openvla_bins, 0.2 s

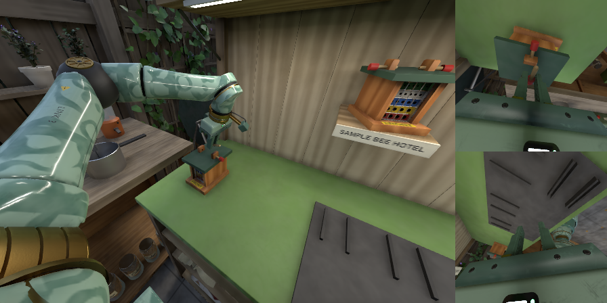R 552 253 157, -40 58 71, 5 79 -61, 30. L -58 -27 558, -25 66 71, -60 47 -65, 14. Base. Head 34 34. Camera 1341, 0 -82 -57

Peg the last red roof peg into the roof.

128 128 128 128 128 128 70 95 104 145 140 118 144 0 128 128 128 128 128
